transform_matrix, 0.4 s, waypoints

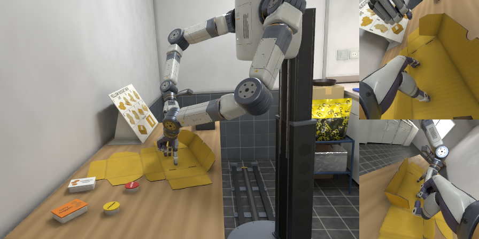R 419 -110 905, 2 23 -97, 9 97 23, 0, tips 17 26 106, 20 35 72, 6 44 74, -10 41 66, -22 39 59. L 474 23 815, 1 -1 -100, -17 99 -1, 94, tips 13 8 124, 24 -101 125, 5 -102 124, -10 -41 65, -22 -39 59. Base. Camera 633 1199 1275, -17 -96 -24, -98 19 -7
right matrix: -0.996 0.092 0.018 0.419 0.094 0.968 0.233 -0.110 0.004 0.234 -0.972 0.905; gripper: 0.000; thumb: 0.017 0.026 0.106; index: 0.020 0.035 0.072; middle: 0.006 0.044 0.074; ring: -0.010 0.041 0.066; little: -0.022 0.039 0.059
left matrix: -0.986 -0.169 0.014 0.474 -0.169 0.986 -0.011 0.023 -0.012 -0.014 -1.000 0.815; gripper: 0.094; thumb: 0.013 0.008 0.124; index: 0.024 -0.101 0.125; middle: 0.005 -0.102 0.124; ring: -0.010 -0.041 0.065; little: -0.022 -0.039 0.059
base: 0.000 0.000 0.000

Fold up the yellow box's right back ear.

right matrix: -0.952 0.305 0.025 0.489 0.306 0.951 0.039 -0.159 -0.012 0.044 -0.999 0.875; middle: 0.006 0.043 0.074; ring: -0.010 0.041 0.067; little: -0.021 0.039 0.060
left matrix: -0.987 -0.162 -0.001 0.469 -0.162 0.987 0.001 0.027 0.001 0.002 -1.000 0.804; gripper: 0.092; thumb: 0.015 0.005 0.125; index: 0.024 -0.100 0.126; middle: 0.007 -0.101 0.125; little: -0.021 -0.039 0.058
